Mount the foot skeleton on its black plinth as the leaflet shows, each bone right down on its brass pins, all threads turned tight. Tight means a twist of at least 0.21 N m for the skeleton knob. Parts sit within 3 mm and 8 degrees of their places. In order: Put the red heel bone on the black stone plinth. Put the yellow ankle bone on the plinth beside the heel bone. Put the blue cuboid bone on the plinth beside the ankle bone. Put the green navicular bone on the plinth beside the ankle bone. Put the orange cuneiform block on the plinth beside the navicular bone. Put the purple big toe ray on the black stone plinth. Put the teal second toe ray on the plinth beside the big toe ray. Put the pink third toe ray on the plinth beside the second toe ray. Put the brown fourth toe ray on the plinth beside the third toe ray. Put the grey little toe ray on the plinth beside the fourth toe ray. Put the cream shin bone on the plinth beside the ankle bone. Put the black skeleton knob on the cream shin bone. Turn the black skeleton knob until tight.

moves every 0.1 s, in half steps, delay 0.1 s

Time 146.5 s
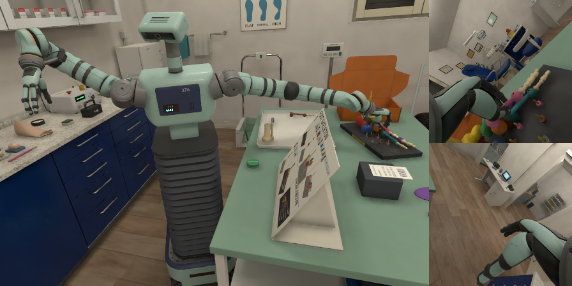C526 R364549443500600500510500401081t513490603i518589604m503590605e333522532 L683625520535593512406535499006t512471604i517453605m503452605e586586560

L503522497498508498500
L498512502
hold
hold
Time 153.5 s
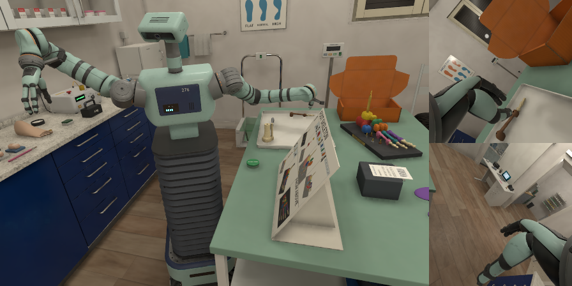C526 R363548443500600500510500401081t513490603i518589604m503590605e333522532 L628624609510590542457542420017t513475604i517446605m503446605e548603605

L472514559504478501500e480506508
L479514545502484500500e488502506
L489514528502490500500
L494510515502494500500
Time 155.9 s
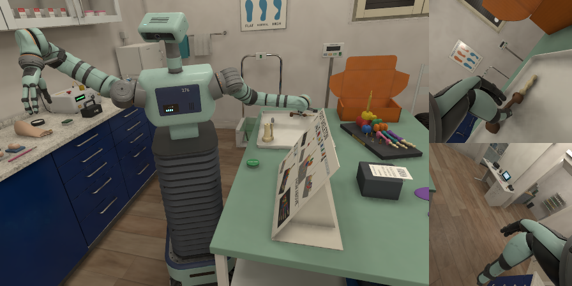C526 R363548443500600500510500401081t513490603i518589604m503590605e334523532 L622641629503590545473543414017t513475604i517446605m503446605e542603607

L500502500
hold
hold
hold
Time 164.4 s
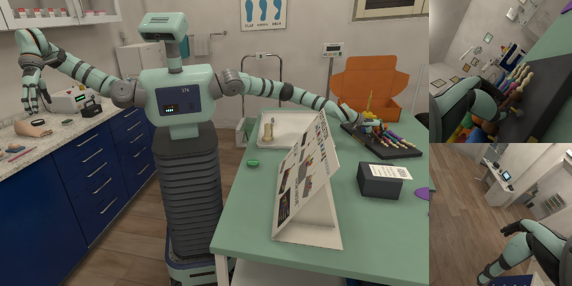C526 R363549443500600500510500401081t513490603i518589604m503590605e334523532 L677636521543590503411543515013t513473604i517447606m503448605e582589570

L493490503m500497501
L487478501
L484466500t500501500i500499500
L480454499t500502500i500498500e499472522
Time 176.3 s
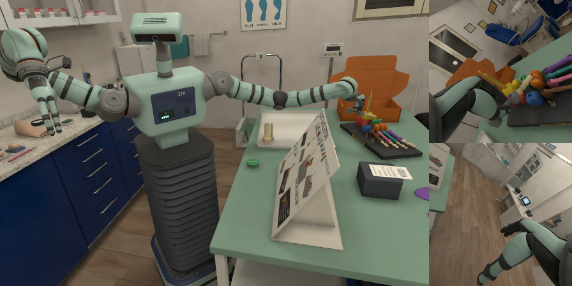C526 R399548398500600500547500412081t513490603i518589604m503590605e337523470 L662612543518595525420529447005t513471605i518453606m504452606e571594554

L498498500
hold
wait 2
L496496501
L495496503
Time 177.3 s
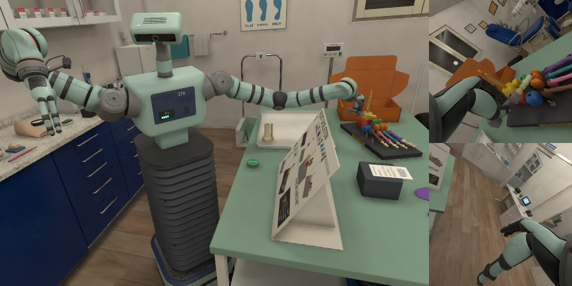C526 R399548398500600500547500412081t513490603i518589604m503590605e337523470 L661612543518595525420530447005t514471605i518453606m504453605e571595554

B495503496
L498496502 B489507491
B483510486
B477514482
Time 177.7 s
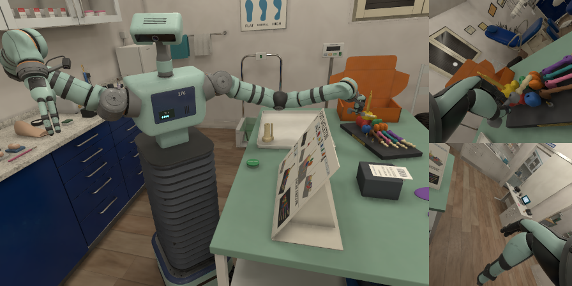C526 R397549402500600500546500411081t513490603i518589604m503590605e337523474 L662612541519595525419530449005t514471605i518453606m504453605e571595555

B471518478
B466521473
B462524469
B458527465
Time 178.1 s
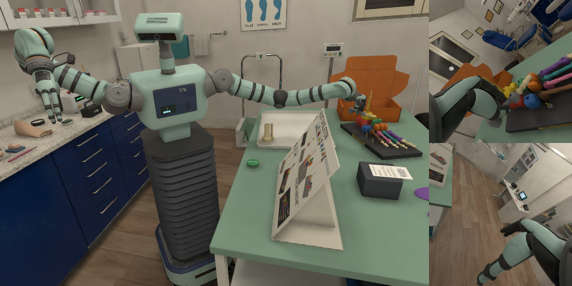C526 R388548422500600500539500408081t513490603i518589604m503590605e334522496 L663612541521595524416530455005t514471605i518453606m504453605e573595561

B454530462
B450532459
B447534457
B445536455
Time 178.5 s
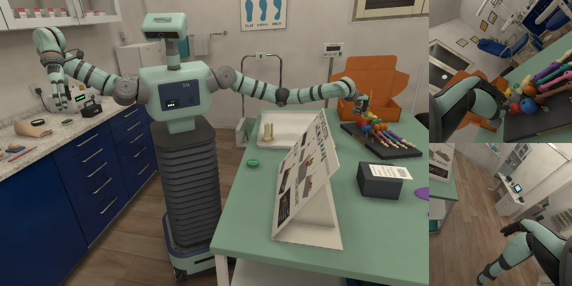C526 R378549454500600500527500404081t513490603i518589604m503590605e333523533 L665612539524595521411530465005t514471605i518453606m504453605e578595569

B443537453
L502500500500500502500 B441538451
B441539451
B441540451
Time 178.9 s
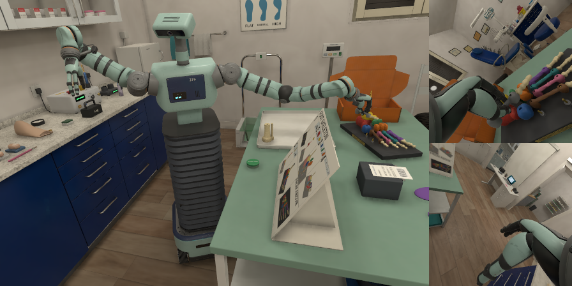C526 R371549495500600500513500401081t513490603i518589604m503590605e338523578 L667612537526595517407529479005t514471605i518453606m504453605e585594578

B441539451
B442538452
B443537453
L500496502 B445536455
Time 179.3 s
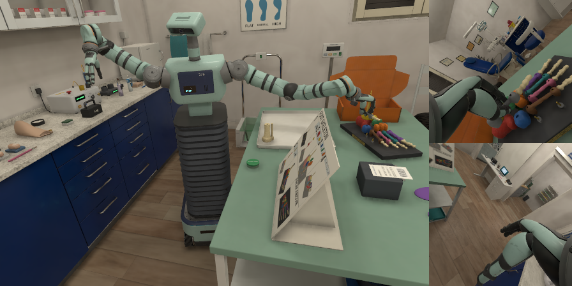C526 R370549537500600500498500400081t513490603i518589604m503590605e349523624 L669612534528595513405529493005t514471605i518453606m504453605e595594587

B448534457
B451532460
B454529463
B458527466
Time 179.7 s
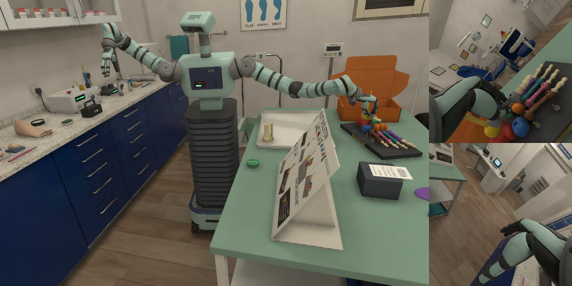C526 R374548573500600500485500401081t513490603i518589604m503590605e366523662 L671612531529595509404529505005t514471605i518453606m504453605e604594594

B463524469
B467521473
B472517478
B478514482
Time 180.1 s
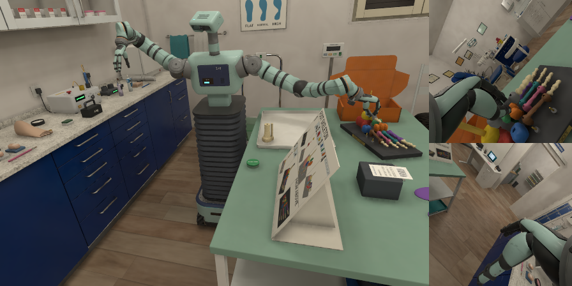C526 R381548600500600500476500403081t513490603i518589604m503590605e383523694 L672612529530595506405529515005t514471605i518453606m504453605e612594598

B484510486
B489506491
hold
hold
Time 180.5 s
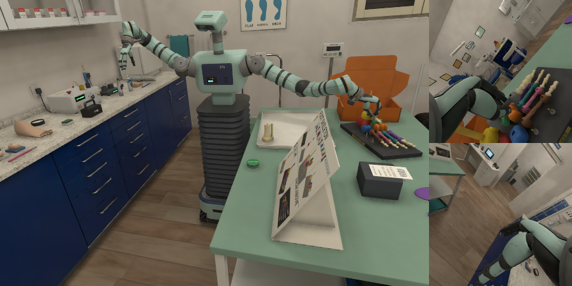C526 R383548608500600500473500404081t513490603i518589604m503590605e388523701 L672612528530595506406529518005t514471605i518453606m504453605e614594599

hold
hold
hold
hold
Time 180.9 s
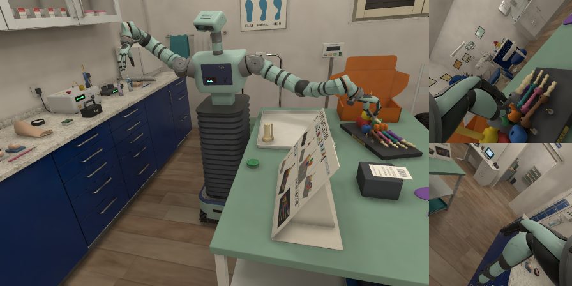C526 R383549607500600500473500404081t513490603i518589604m503590605e388523701 L671612528530595506406529518005t514471605i518453606m504453605e614594599

hold
hold
hold
L498508498
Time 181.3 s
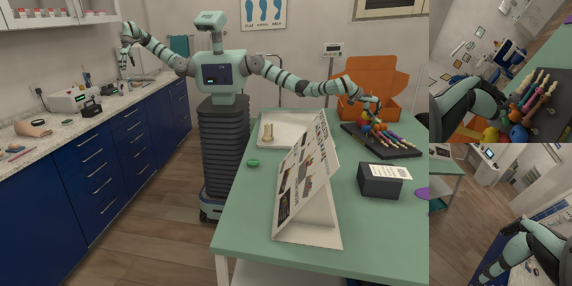C526 R383549607500600500473500404081t513490603i518589604m503590605e388523701 L672612528530595506406529518005t514471605i518453606m504453605e614594599

L499524494
L499542494
L497554493
L497552493
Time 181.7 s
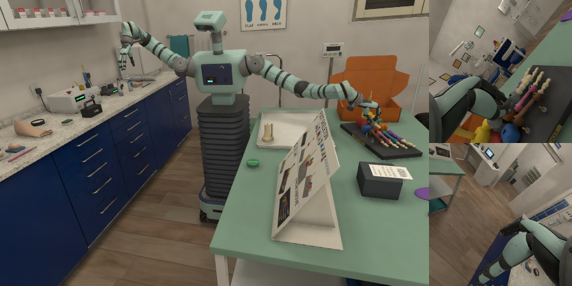C526 R383548607500600500473500404081t513490603i518589604m503590605e388523701 L671619527530595506406529517005t514471605i518453606m504453605e613595599

L498542491
L498528491
L497516493
L498506498t501488496m500503499
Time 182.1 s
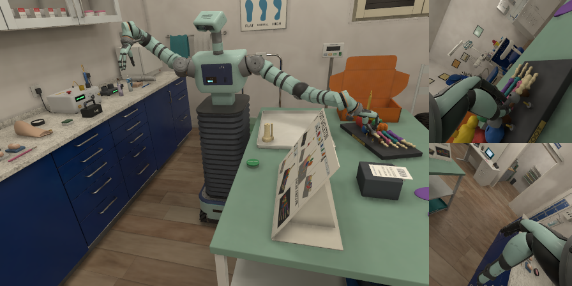C526 R383549607500600500473500404081t513490603i518589604m503590605e388523701 L671628524530595506406529517005t514471605i518453606m504453605e611597597

hold
hold
L499496504
L499500504500498502500
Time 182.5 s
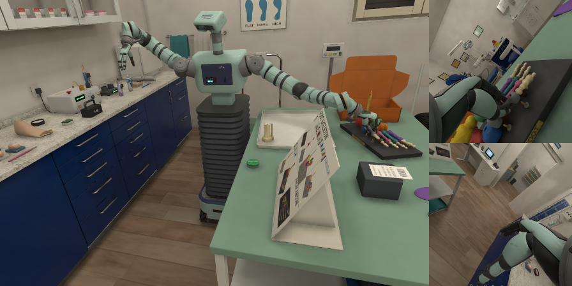C526 R383548607500600500473500404081t513490603i518589604m503590605e388523701 L671629524530595506406529518005t513471605i518453606m503452606e610597596

L502506502503496507500
L502508502503496507500
L501506504503496507500
L501506504
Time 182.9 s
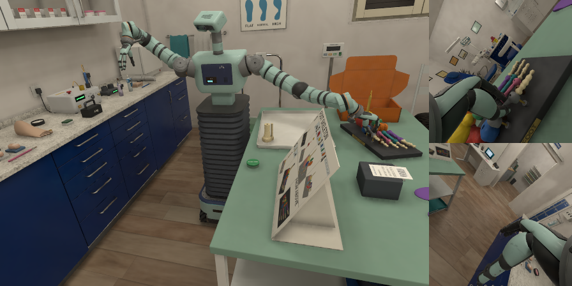C526 R383549607500600500473500404081t513490603i518589604m503590605e388523701 L671631524526596508404525515005t513471605i518453606m503452606e609596594

L502506502
L500506502
L500506502
L500504502
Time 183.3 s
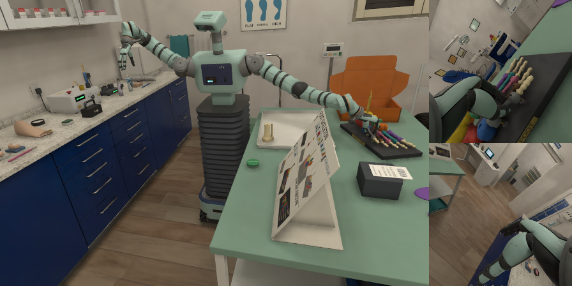C526 R383548607500600500473500404081t513490603i518589604m503590605e388523701 L671633524525596509404523515005t513470605i518453606m503452606e608595593

hold
L499496504
hold
hold
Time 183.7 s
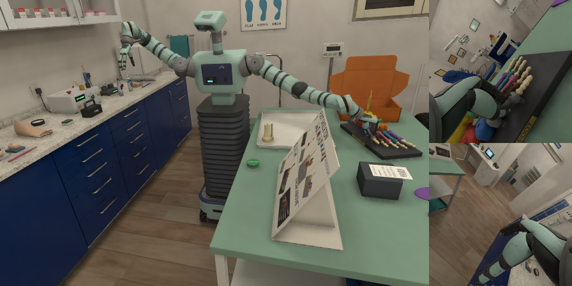C526 R383548607500600500473500404081t513490603i518589604m503590605e388523701 L672634524525596509404523515005t513470605i518453606m503452606e608595593

hold
L500498502
L500500502502498500500
L500504502
L500506502
L499506504
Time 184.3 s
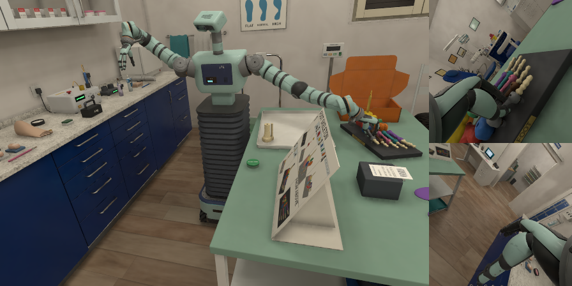C526 R383549607500600500473500404081t513490603i518589604m503590605e388523701 L672635524525596510404523514005t513470605i518453606m503452606e607594592

L497504503
hold
hold
Lt500489496
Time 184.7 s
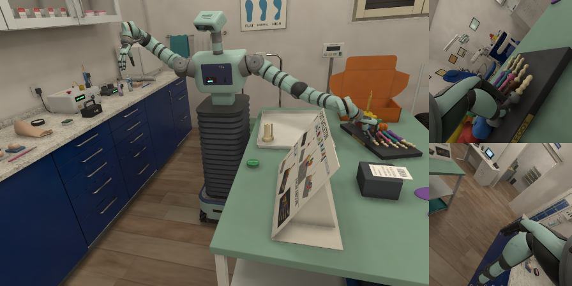C526 R383549607500600500473500404081t513490603i518589604m503590605e388523701 L671636524525596510404523514005t513470604i518453606m503452606e607595592

Lt500495498i499504498m500502499
Lt501500500i500499500m500499500
Lt500501500
Lt500502500i500499500m500498500
Lt500502500i500498500m500497500
Lt500503500i500497500m500496500
Lt500503500i500495500m500494500
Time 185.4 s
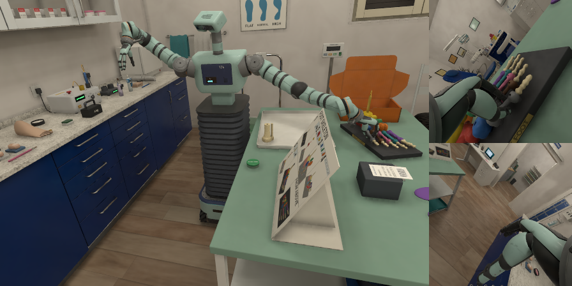C526 R383549607500600500473500404081t513490603i518589604m503590605e388523701 L671636524525596510404523514010t513473605i518450606m503451605e607595592

Lm500494500
Li500498500m500494501
hold
Lm500495501
L500500502i500501499m500494501
L498492502
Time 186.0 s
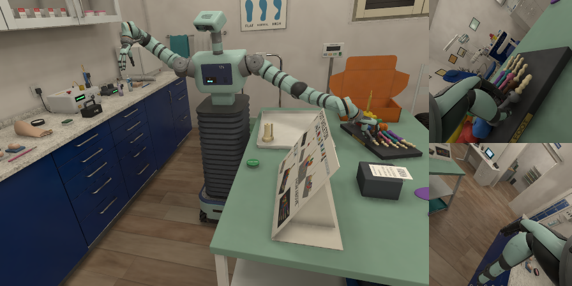C526 R382549607500600500473500404081t513490603i518589604m503590605e388523701 L671636524525596510404523514016t513475604i518446606m504448604e607595592

L496480501m500495502
L492466500m500499501
L488454499m500503500
L484452500500508500500
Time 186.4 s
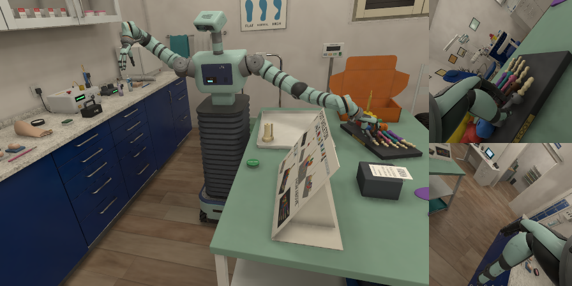C526 R383548607500600500473500404081t513490603i518589604m503590605e388523701 L670632524525596510404523514018t513475604i518447605m504443606e608595593

L477456503500520502500t500501500i500498500m500501499
L470464507502530502500t500507500i500492500m500494500e527522543
L466474513502534502500t500512500i500487500m500489500
L463480516502536502500t500511500m500490500
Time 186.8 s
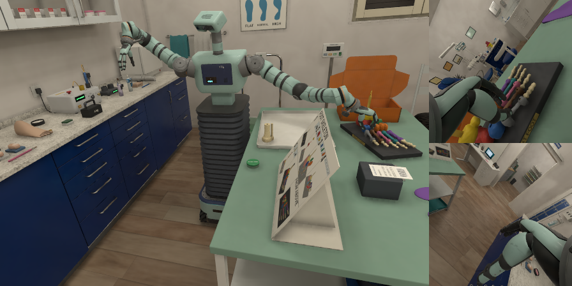C526 R383549607500600500473500404081t513490603i518589604m503590605e388523701 L665624524525597506406522527020t513477605i518444605m504444605e612598599

L460482515503538503500
L460486515503538503500
L460488515503538503500
L460486515504538501500
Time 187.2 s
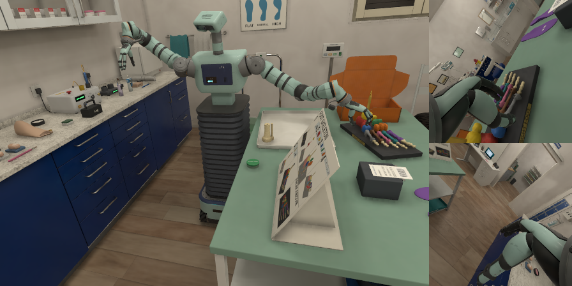C526 R383548607500600500473500404081t513490603i518589604m503590605e388523701 L656620527525597501418521553041t513487605i518434605m504434605e617603610

L460488515502536502500
L460488515502536502500e520498539
L460488515503538503500
L460490515504538501500
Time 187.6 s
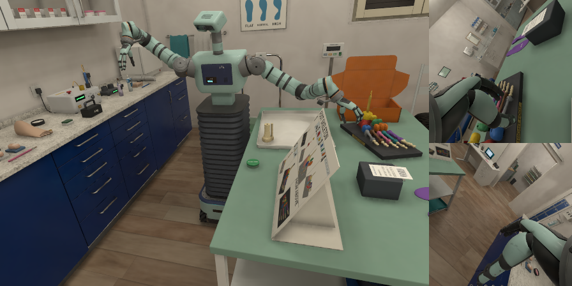C526 R383549607500600500473500404081t513490603i518589604m503590605e388523701 L647618530524597496436520574042t513488605i518434605m504434605e620605619

L460490515504538501500
L461490516503538503500
L461490516502538502500
L460490515502538500500
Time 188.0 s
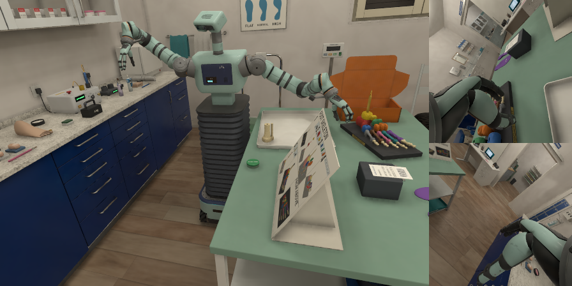C526 R383549607500600500473500404081t513490603i518589604m503590605e388523701 L639616533522597492460517590042t513488605i518434605m504434605e623604626

L460490515504538501500
L460490515504538501500
L460490515502538500500
L460490515502538500500
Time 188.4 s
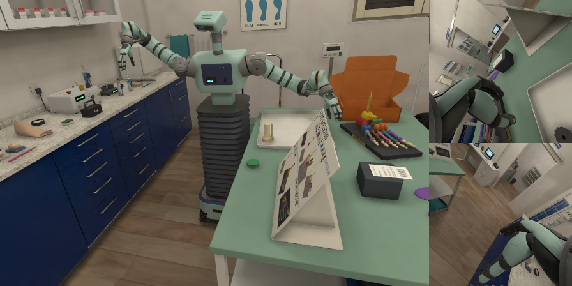C526 R383549607500600500473500404081t513490603i518589604m503590605e388523701 L628614536519597487491515598042t513488605i518434605m504434605e626603632

L460492515502536498500
L461492516502536498500
L461492516502538500500
L460492515502538500500e500500502
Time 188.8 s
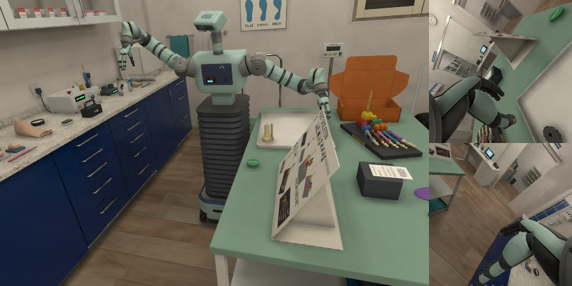C526 R383549607500600500473500404081t513490603i518589604m503590605e388523701 L620613539517597484515514598042t513488605i518434605m504434605e627602635

L460492515502538498500
L460492515502538498500
L461492516502538498500
L461492516502538498500
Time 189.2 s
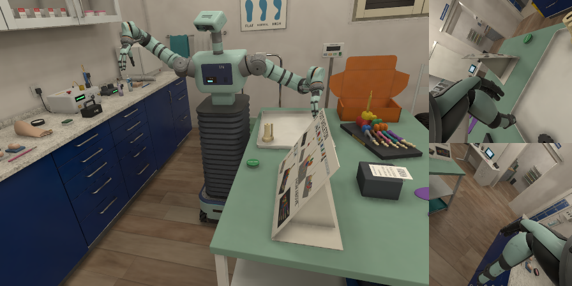C526 R383549607500600500473500404081t513490603i518589604m503590605e388523701 L611612542513597481543512590042t513488605i518434605m504434605e627601635

L460492515502536498500
L460490515500536498500
L460492515500538498500e498500489
L460494515502538498500e497500485
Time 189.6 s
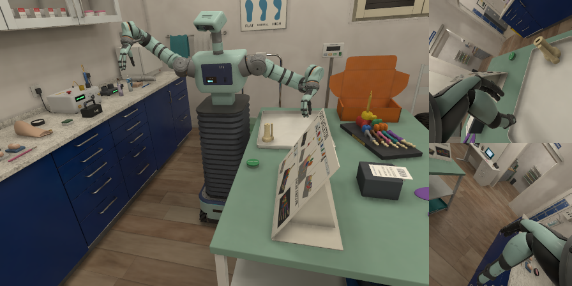C526 R383549607500600500473500404081t513490603i518589604m503590605e388523701 L602611545510597479567509574042t513488605i518434605m504434605e628599634

L461494516502536498500
L461492516500536498500
L460494515500538498500
L460494515500538498500
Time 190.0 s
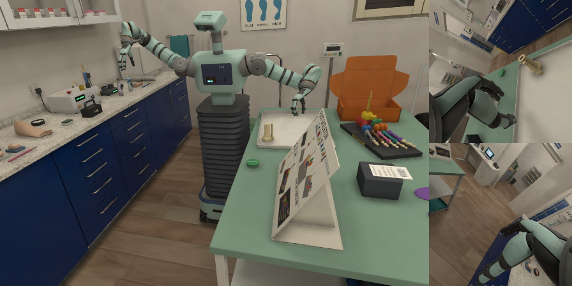C526 R383549607500600500473500404081t513490603i518589604m503590605e388523701 L593610548506597477585507552042t513488605i518434605m504434605e628598631

L460494515500538498500
L460494515498536498500
L460494515498536500500
L461496516500538498500
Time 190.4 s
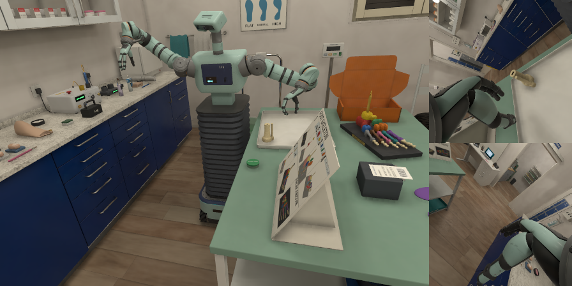C526 R383549607500600500473500404081t513490603i518589604m503590605e388523701 L584609550501597476596505526042t513488605i518434605m504434605e628596627

L461496516500538498500e492496472
L460496515498536498500
L460498513498536500500
L460498513498538500500
